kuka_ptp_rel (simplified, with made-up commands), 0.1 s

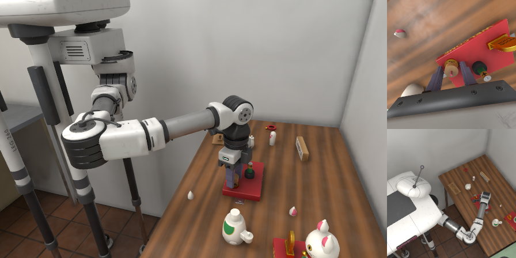R joints 78 88 -89 117 -92 91 -119, 651 -149 47, 0 0 -100, 39 92 0, 41. Torso joints 644. Base. Camera 677 -744 531, -21 86 -47, 98 21 -4

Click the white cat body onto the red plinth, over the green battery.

PTP_REL {A1 -0.02, A2 0.22, A3 0.32, A4 -0.01, A5 0.34, A6 0.19, A7 0.01}
